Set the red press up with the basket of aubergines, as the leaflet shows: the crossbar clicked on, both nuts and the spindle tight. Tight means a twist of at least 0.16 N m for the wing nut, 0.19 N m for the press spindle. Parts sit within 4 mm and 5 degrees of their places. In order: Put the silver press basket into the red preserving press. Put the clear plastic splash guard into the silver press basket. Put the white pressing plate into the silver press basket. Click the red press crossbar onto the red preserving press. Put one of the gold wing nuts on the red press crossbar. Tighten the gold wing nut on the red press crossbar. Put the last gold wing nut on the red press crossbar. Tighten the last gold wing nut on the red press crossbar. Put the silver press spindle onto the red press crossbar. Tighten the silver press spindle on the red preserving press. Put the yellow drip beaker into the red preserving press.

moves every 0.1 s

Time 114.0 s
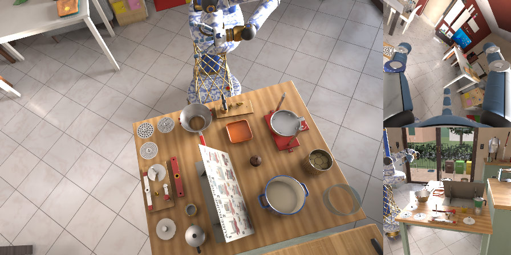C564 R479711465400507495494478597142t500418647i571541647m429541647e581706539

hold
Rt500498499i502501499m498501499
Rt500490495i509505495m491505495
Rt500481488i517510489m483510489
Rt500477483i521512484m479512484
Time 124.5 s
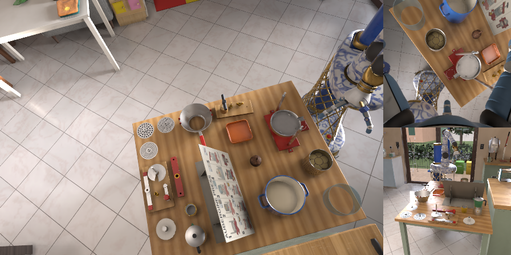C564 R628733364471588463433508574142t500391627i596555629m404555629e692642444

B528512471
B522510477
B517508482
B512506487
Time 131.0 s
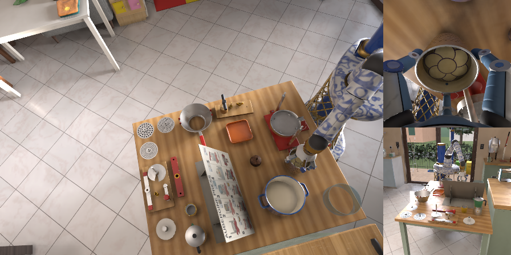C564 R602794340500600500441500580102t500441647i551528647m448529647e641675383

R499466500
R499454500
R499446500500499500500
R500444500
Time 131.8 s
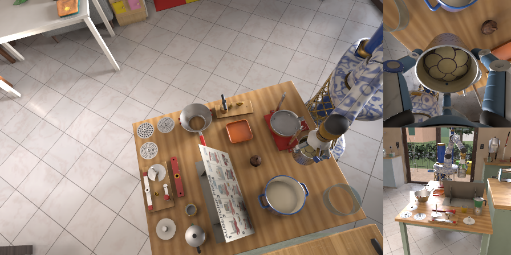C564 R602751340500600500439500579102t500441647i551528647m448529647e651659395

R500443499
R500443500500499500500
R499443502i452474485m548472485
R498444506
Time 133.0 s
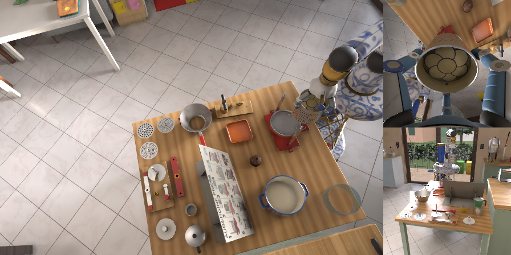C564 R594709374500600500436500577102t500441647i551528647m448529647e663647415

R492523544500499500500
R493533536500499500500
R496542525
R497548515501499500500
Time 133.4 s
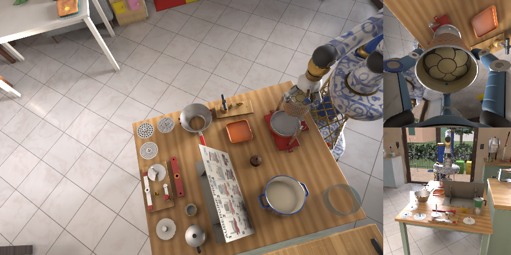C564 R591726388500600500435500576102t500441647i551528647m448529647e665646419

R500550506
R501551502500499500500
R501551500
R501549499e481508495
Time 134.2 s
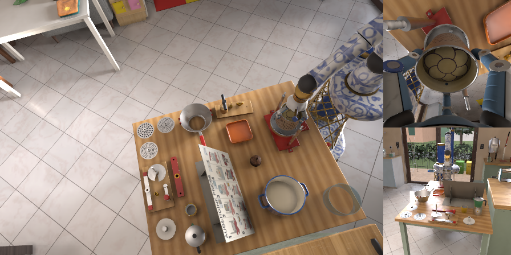C564 R591763389500600500434499575102t500441647i551528647m448529647e652652414

hold
R501499500
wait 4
R500497501
hold
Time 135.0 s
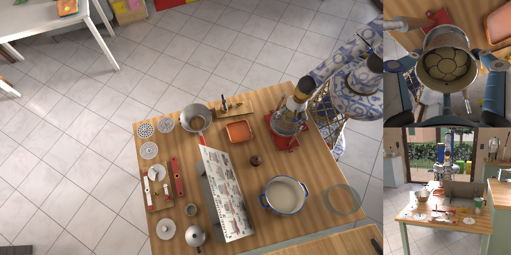C564 R591764389499600500434499575102t500441647i551528647m448529647e651652414

hold
hold
R502502501
R503508503
R503511502
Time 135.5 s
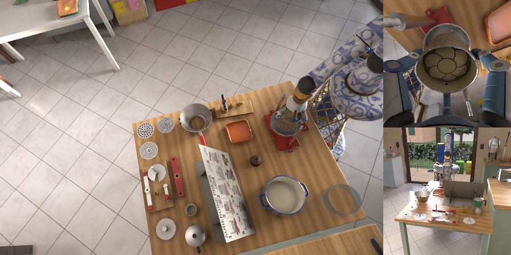C564 R592766389499600500434499575102t500441647i551528647m448529647e650653414

R501511501
R500510500
R500509500
R501504500
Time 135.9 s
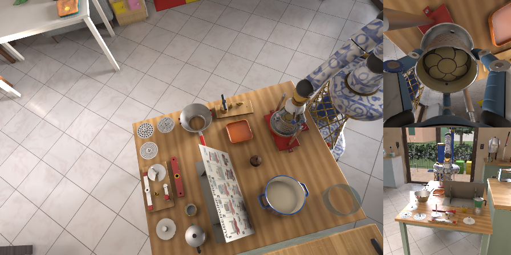C564 R592772389499600500434499575102t500441647i551528647m448529647e647654412

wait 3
R500500500t500526498i463479492m538478492
R500499500t500509500i487493500m513492500
Rt500499500i501500500m500501500
Rt500499500i501501500m499501500
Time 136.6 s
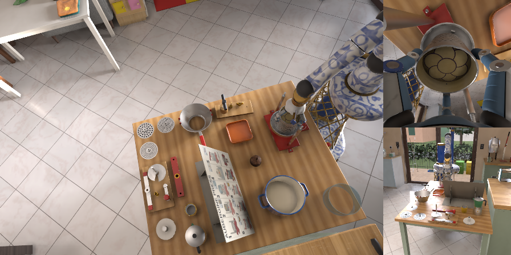C564 R592772389499600500434499575104t500440647i552529647m447529647e647654412

Rt500499500i501501500m499501500
Rt500498500i501501500m499501500
Rt500494500i504503500m496502500
Rt500490499i509505500m491506500
Rt500493499i507504500m494505500
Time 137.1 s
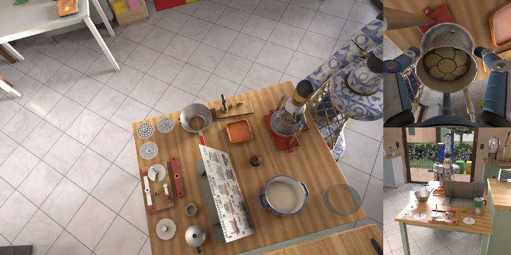C564 R592772389499600500434499575122t500431647i559533647m439534647e648654412

Ri504503500
hold
R500498500m501500500
R500491500
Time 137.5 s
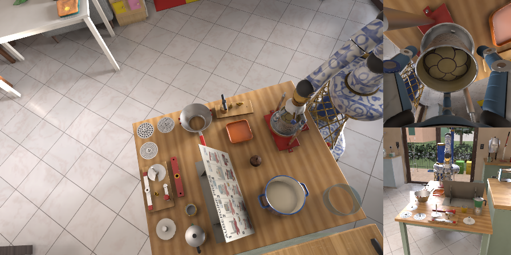C564 R592771389499600500434499575126t500429646i561535647m439535647e648654412

R500481500t500499500i501501500m499501500
R500470500499500501500t500493501i506504500m494504500
R501462499499499502500t500488500i511506499m489506499
R502463498498499505500t500485496i514508496m486508496
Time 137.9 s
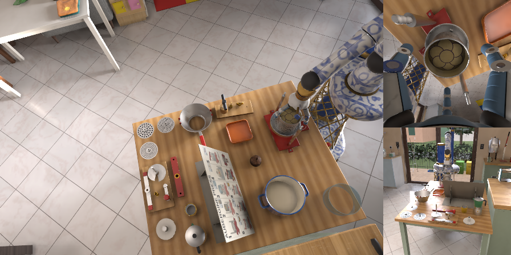C564 R592760389497600499433499574140t500422647i568539647m433539646e654650415

R504468494496499508500t500489496
R508471487495498510500i505503497m495503497
R513473479494498511500t500498499
R518483469492498511500
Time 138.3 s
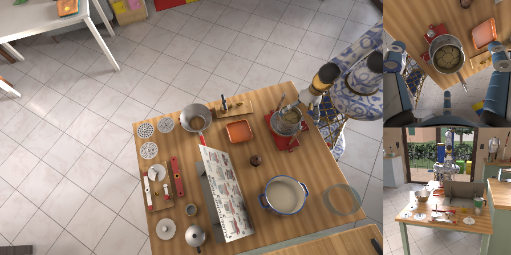C564 R596746382481598490432494573142t500411643i577544643m423544643e668645420

R523495461490497511500
R525506456489496511500
R526513455488496510500
R525517456488496507500
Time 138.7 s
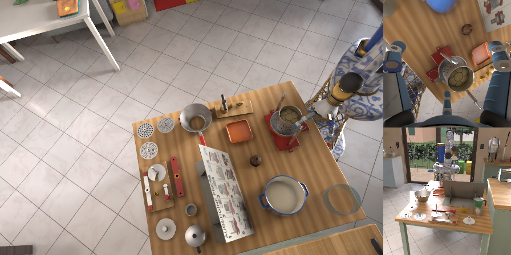C564 R607749363468591474429495570142t500411643i577544643m423545643e676643422

R525518456489495505500
R525518456492495501500
R525518455495495498500
R524518454496495497500
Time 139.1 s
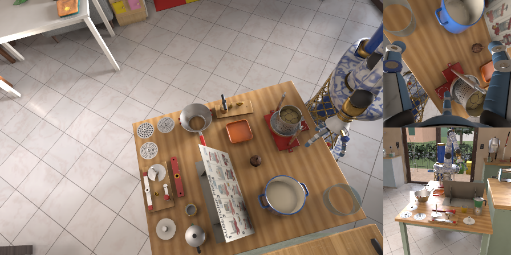C564 R617756344469588463425501566142t500411643i577544643m423545643e673645415

R525518454496495497500
R525518455496495497500
R524517455498496497500
R523517455502496495500
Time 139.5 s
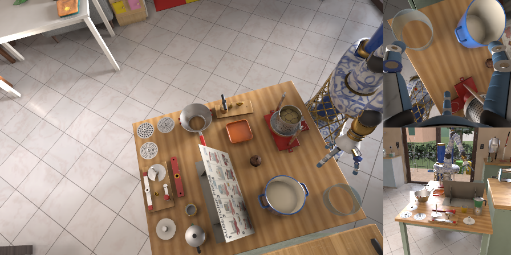C564 R626763327475587458421507561142t500411643i577544643m423545643e670649401

R524517455507496493500e488519466
R523517455510496492500e487523463
R522517454513497492500e489528459
R523519455514497492500e491535455
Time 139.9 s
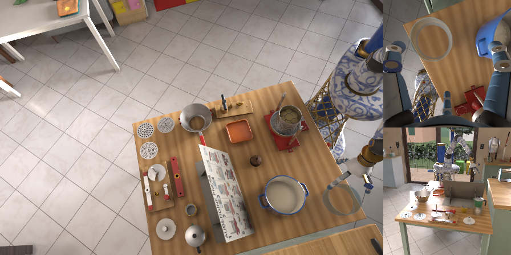C564 R637770308487595471419507558142t500411643i577544643m423545643e666659385

R521522458515497493500
R517526466514497494500
R512530475513498495500
R507529484511499496500
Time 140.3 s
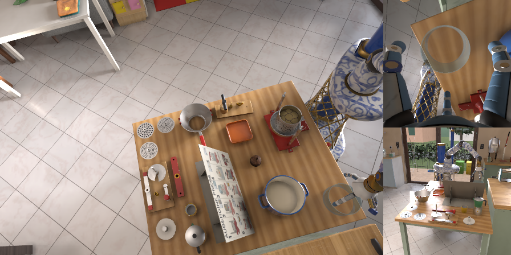C564 R646783293498600494417502556142t500411643i577544643m423545643e664678366

R503526492508499497500
R501520497504499498500
R500514499
hold
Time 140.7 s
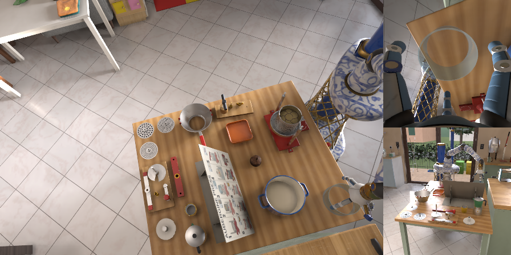C564 R646791291501600500416501555142t500411643i577544643m423545643e663688360

R500502500
hold
hold
hold
R500508501501500501500
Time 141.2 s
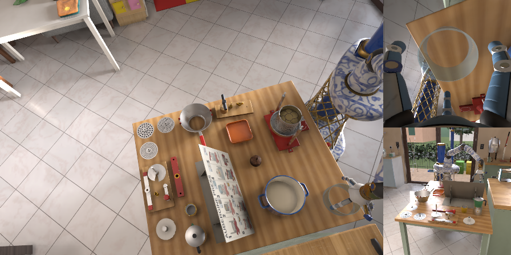C564 R646791291500600500416501555142t500411643i577544643m423545643e663688360

R500517501
R500520500
R500517500t500506503i497498502m502499501
R500511500t500511504i492495504m506496504
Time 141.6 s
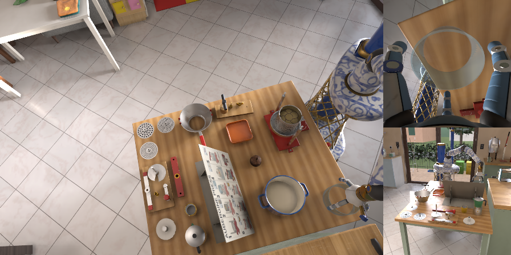C564 R646799292500600501417500555142t500414644i576544644m424544643e663693357

R500505500t500513503i489494503m509494504
R500502500t500508501i490495502m509495503
Rt500503500i494497501m507496501
Rt500492498i498499501m502499501
Rt500495500i492495503m507496503
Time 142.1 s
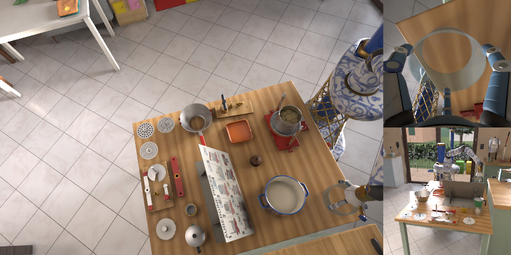C564 R646800292500600500417500555140t500423646i567539646m432539646e663693357

Rt500501501i486492504m514493504
Rt500507503i482490504m518491505
Rm517492504
hold
Rt500506502
R500501500
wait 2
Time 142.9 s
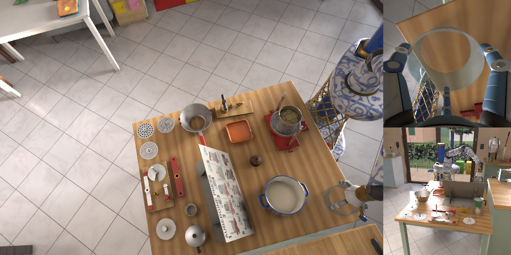C564 R646800292500600500417500555138t500420646i566535647m433536647e663693357

R500492500
R499480500
R499466501500501500500
R498455503500502500500
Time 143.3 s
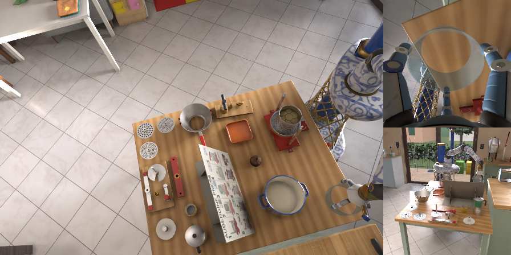C564 R646795292500600500417500555138t500420646i566535647m433536647e664689359

R497448506500502500500i482494504
R496445508500502500500
R493445511e499472521
R491446515501502500500e498473522
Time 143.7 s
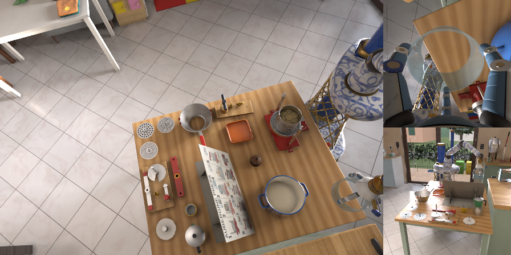C564 R644770295500600500418500557138t500420646i565535647m433536647e665676367

R489447519501503500500
R488448522
R486451526501502500500
R483454528501503500500
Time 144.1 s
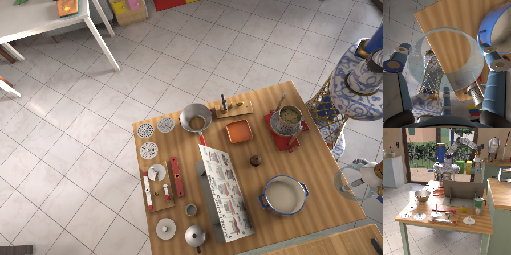C564 R640750303499600500420500560138t500420646i565535648m433536647e665664378

R482457531
R480459535500502499500
R479462538500503499500
R478465539501503500500
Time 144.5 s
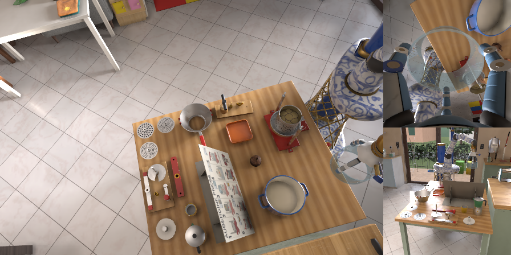C564 R632732317500600499422500562138t500420646i565535648m433536647e666655391

R477468541501503500500
R476470543501503500500
R476471543501503500500
R476472543
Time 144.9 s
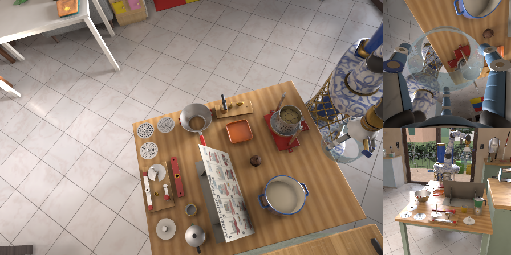C564 R621717337499600500425500566138t500420646i565535648m433536647e668649403

R476474544501502500500
R475475545501503499500
R474479546501503500500
R474484547501503500500
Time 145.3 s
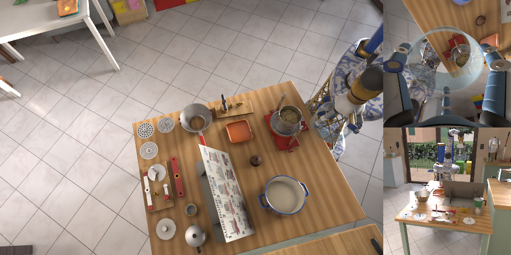C564 R611707355500600500427500568138t500420646i565535648m433536647e669646412

R474491549500503500500
R474500548500502500500
R475514546501502500500
R478527541501502500500
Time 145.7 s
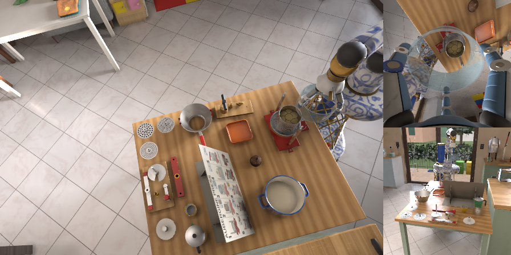C564 R599708376500600500430500571138t500420646i565535648m433536647e669645417

R483538532501502500500
R487546525500502500500i483494503m517494504
R491552517500502500500
R494553511500502501500
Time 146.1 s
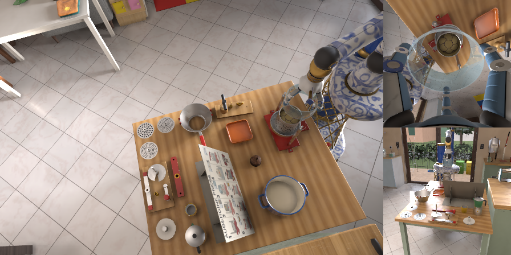C564 R593727387500600500432500573138t500420646i565535648m433536647e665646418

R497555506500502501500
R499555504
R500556502500501500500
R501554500e477511491
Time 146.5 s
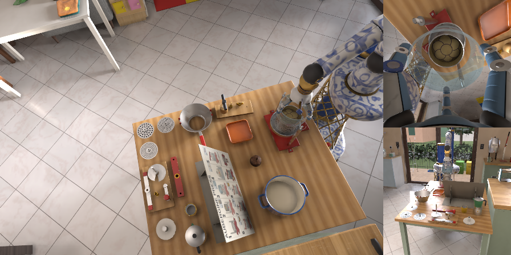C564 R592751389500600500434500575138t500420646i565535648m433536647e658649414

R501548500
R501540500
R501528500
R501518500
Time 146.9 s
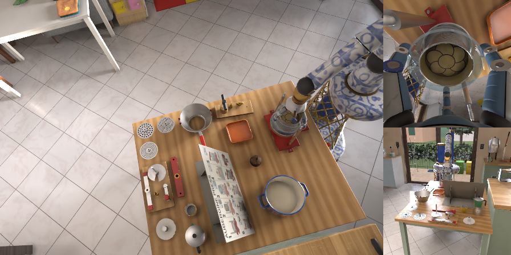C564 R592769389500600500434500575138t500420646i565535648m433536647e650654410

R500507500
R500501500
hold
hold
R499504501501500501500
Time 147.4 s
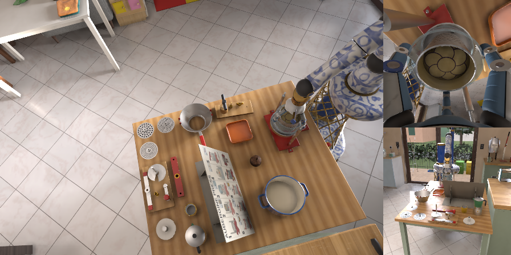C564 R592771389500600500434500575138t500420646i565535648m433536647e649654410

R499509502
R499512501
R500512501
R500511500
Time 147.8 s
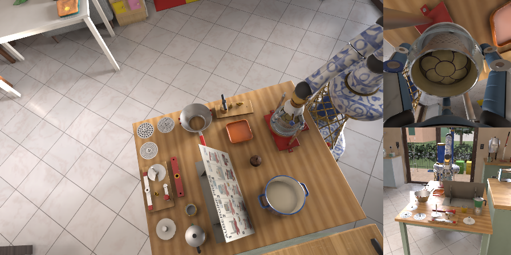C564 R591775390499600501434498575138t500420646i565535648m433536647e647656408

R500509500
R500505500
hold
hold
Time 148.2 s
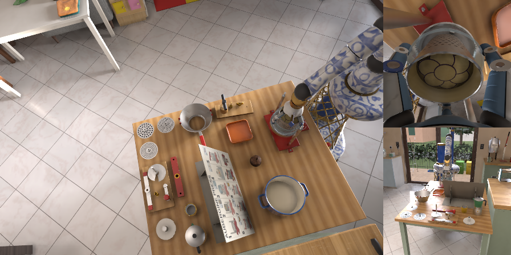C564 R591778390498600501434498575138t500420646i565535647m433536647e646657408

R500501500500500500500
hold
Rt500504501i487496502m513495503
Rt500501500i496499501m504498501
R500500499t500499500i501500500m499500500
Rt500499500i501501500m499501500
Rt500498501i501501501m499501501
Rt500498500i502501501m499501501
R500498500t500496498i505503499m496503499
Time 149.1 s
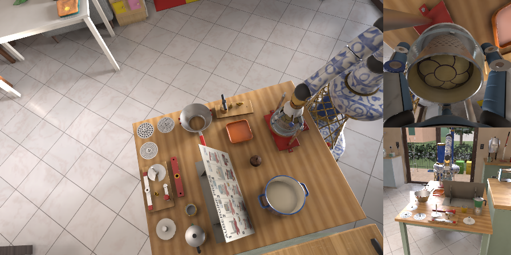C564 R592778390499600501434498575142t500416646i569537647m430538647e646657407

R500490500i504504498m497503498
R500482500t500505501i498501499m502501499
R501474500498498503500t500512502i491497500m508497500
R502469498496496506500t500516502i488494501m512494501
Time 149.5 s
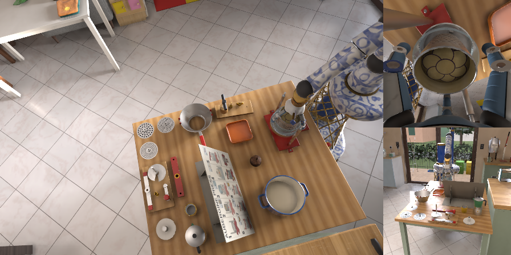C564 R592773389498600501434498575142t500417646i569539646m430540646e650654410

R505468495494495511500t500512500i489494500m511494500
R508471492493493514500t500508500i490494500m510494500
R513472487493491515500t500505500i490495500m510495500
R516471481493489514500t500505500i490494500m510494500
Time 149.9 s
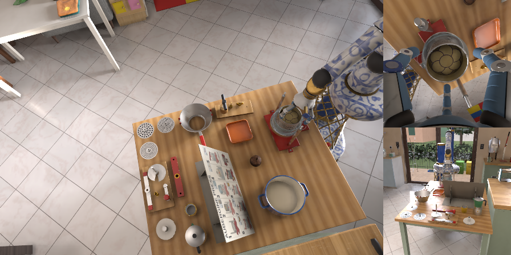C564 R594760387481598491428493569114t500433647i555532647m444532647e665646418

R520467476494487512500t500506500i490494500m510494500
R522464473495487510500t500507500i490494500m510494500
R520467475496488509500t500509500i490494500m510494500
R517472478497490508500t500509500i490494500m510494500
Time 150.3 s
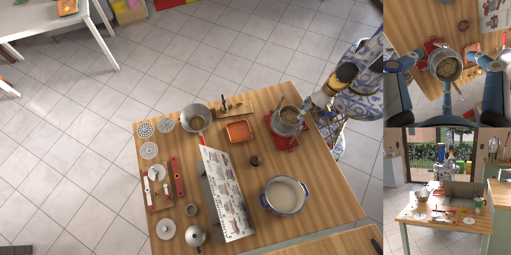C564 R603744375466591477418483554087t500442647i542524647m458524647e681642426

R512480484497494505500t500509500i490494500m510494500
R508487490498497503500t500509500i489494500m511494500
R503494495499498502500t500510500i494497500m509495500
Rt500512500i495497500m505497500
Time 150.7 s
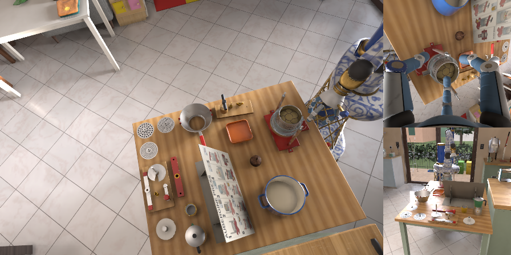C564 R607737370462588472416479549061t500454647i530517647m470517647e687642430

R500500500t500512500i497498500m503498500
Rt500502499i498499499m502499499
Rt500503499i493496498m507496498
Rt500505500i499500500m501500500 B499500501
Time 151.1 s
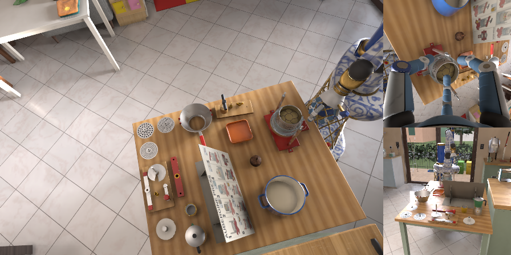C564 R607737370462588472415479549049t500463646i526515646m474515646e687642430

Rt500504501 B496498505
Rt500504500i502501501 B491495511
Rt500502500 B485492517
B479490523
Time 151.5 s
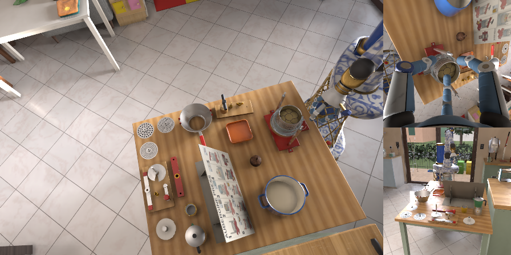C564 R609737371463588471414479547046t500468647i526515647m474515647e687642434

B474487530
B471484535
B467482540
B462479545
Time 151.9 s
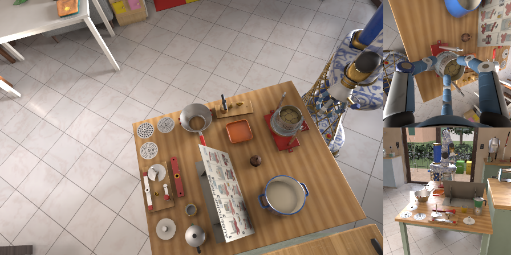C564 R618737377466588468410479538045t500469647i526515647m474515647e690642447

B458477549
B455475554
B453474557
B450472559
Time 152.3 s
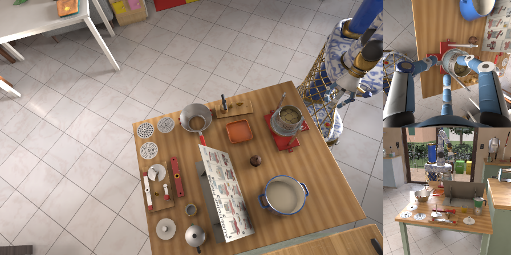C564 R631737387471588463405479523045t500469647i526515647m474515647e690642467

B448471561
B447471563
B446470565
B446470564
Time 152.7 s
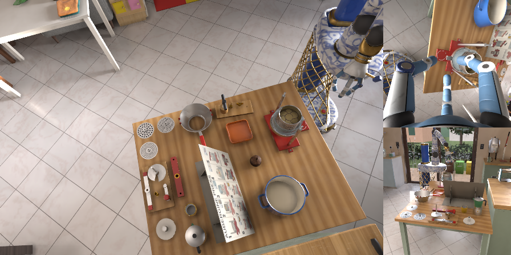C564 R643737402479588458402479505045t500469647i526515647m474515647e687642491

B446469565
B447470564
B448471562
B449471560
